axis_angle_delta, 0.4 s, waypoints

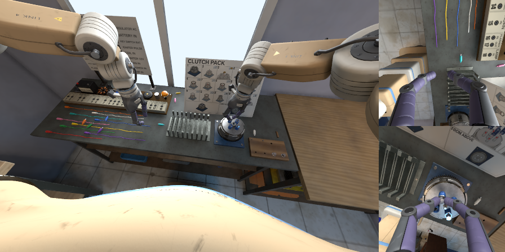R 480 -141 927, 0 0 -100, 41 -91 0, 5, tips 0 -11 145, 0 11 146. L 373 249 991, 0 0 -100, 100 0 0, 23, tips 0 20 146, 0 -20 147. Base. Head 8 57. Camera 88 11 1427, 53 8 -84, 14 -99 0

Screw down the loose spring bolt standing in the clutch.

right position: 0.0 0.0 0.0; rotation: 0.00 0.00 -1.00 54.3; gripper: 0.0; thumb: 0.0 2.8 -1.7; index: 0.0 -3.9 -2.8
left position: 0.0 0.0 0.0; rotation: 1.00 -0.04 0.06 0.1; thumb: 0.0 0.0 0.0; index: 0.0 0.0 0.0
base: 0.0 0.0 0.0
